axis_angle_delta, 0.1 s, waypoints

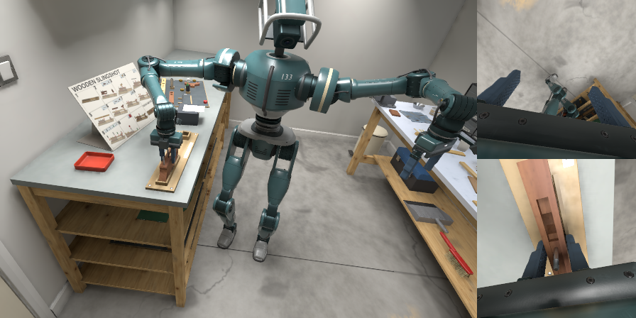R 408 -303 67, 0 0 -100, -24 97 0, 31. L 353 535 268, -1 0 -100, 71 -71 -1, 110. Base. Camera 1116 165 690, -79 -20 -58, -32 94 10

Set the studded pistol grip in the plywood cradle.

right position: 0.0 -0.1 0.0; rotation: -0.50 -0.65 -0.56 0.4; gripper: 3.8
left position: 0.0 0.0 0.0; rotation: -0.26 -0.03 -0.96 0.9
base: -0.1 0.0 0.0
